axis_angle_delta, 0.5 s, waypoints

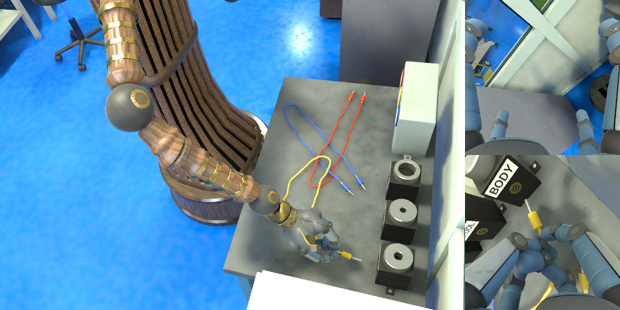R 766 -555 69, 67 7 -74, -74 -8 -67, 0, tips 0 18 152, 10 -1 175, 0 -23 112, -10 0 175. L 576 480 399, 83 5 -56, 5 -100 -1, 195, tips 0 110 179, 110 0 179, 0 -110 179, -110 0 179. Camera 886 -1081 1282, -36 49 -80, 90 41 -15

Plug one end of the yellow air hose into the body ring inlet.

right position: 1.6 -0.4 -0.8; rotation: 0.13 -0.87 0.48 3.8; gripper: 0.0; thumb: 0.0 0.6 -0.9; index: -1.7 0.1 -1.1; middle: 0.0 -0.3 0.1; ring: 1.7 0.0 -1.1
left position: 0.0 0.0 0.0; rotation: -0.17 -0.91 0.38 0.1
